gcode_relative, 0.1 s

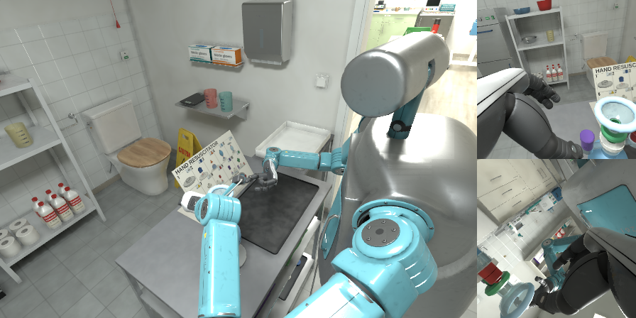R 408 -127 310, 52 83 18, -85 53 -1, 26, tips 15 18 124, 15 75 125, 6 43 74. L 463 110 408, 8 -56 -82, -100 0 -9, 70, tips 15 -5 125, 21 -89 126, 4 -89 126. Base. Camera 147 556 936, 34 -75 -57, -93 -37 -7

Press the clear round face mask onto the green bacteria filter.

M2
